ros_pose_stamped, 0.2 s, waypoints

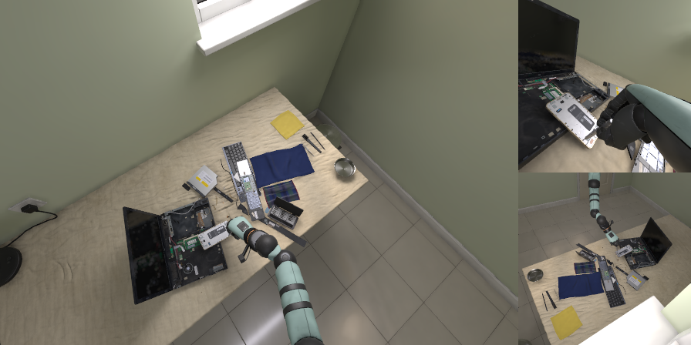R 395 4 860, 13 28 -95, 99 6 15, 0, tips 15 38 123, 21 53 125, 5 51 124, -12 43 55, -28 40 51. Base. Camera 246 -34 1777, 31 -22 -93, -59 -81 0
pose: {position: {x: 0.3946, y: 0.0038, z: 0.8605}, orientation: {x: -0.670, y: -0.725, z: -0.151, w: 0.048}}
gripper: {position: 0.0000}
thumb: {thumb_x: 0.0145, thumb_y: 0.0384, thumb_z: 0.1233}
index: {index_x: 0.0210, index_y: 0.0532, index_z: 0.1251}
middle: {middle_x: 0.0050, middle_y: 0.0507, middle_z: 0.1240}
ring: {ring_x: -0.0118, ring_y: 0.0429, ring_z: 0.0553}
little: {little_x: -0.0277, little_y: 0.0399, little_z: 0.0508}
base: {forward: 0.0000, left: 0.0000, turn_left: 0.000}

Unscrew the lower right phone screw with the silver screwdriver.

pose: {position: {x: 0.3908, y: 0.0039, z: 0.8564}, orientation: {x: -0.490, y: -0.855, z: -0.170, w: 0.023}}
thumb: {thumb_x: 0.0152, thumb_y: 0.0527, thumb_z: 0.1178}
index: {index_x: 0.0200, index_y: 0.0422, index_z: 0.1203}
middle: {middle_x: 0.0050, middle_y: 0.0478, middle_z: 0.1226}
ring: {ring_x: -0.0116, ring_y: 0.0421, ring_z: 0.0558}
little: {little_x: -0.0272, little_y: 0.0390, little_z: 0.0514}
base: {forward: 0.0000, left: 0.0001, turn_left: 0.000}
